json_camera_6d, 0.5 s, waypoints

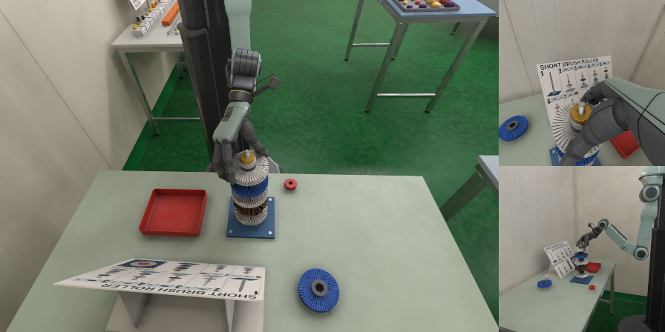R -4 -4 679, 37 84 40, -74 53 -41, 109, tips 20 -8 147, 31 119 150, 8 119 150, -13 49 79. Base. Camera 783, -4 -66 -75
{"arm": {"position": [-0.004, -0.004, 0.679], "rotation": [0.557, 0.144, -0.818, -0.743, 0.527, -0.413], "gripper": 0.109, "thumb": [0.020, -0.008, 0.147], "index": [0.031, 0.119, 0.150], "middle": [0.008, 0.119, 0.150], "ring": [-0.013, 0.049, 0.079]}, "base": [0.000, 0.000, 0.000]}

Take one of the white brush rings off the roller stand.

{"arm": {"position": [-0.005, -0.003, 0.679], "rotation": [0.557, 0.144, -0.818, -0.744, 0.525, -0.414], "gripper": 0.087, "thumb": [0.021, 0.033, 0.152], "index": [0.030, 0.098, 0.153], "middle": [0.008, 0.098, 0.150], "ring": [-0.013, 0.049, 0.074]}, "base": [0.000, 0.000, 0.000]}
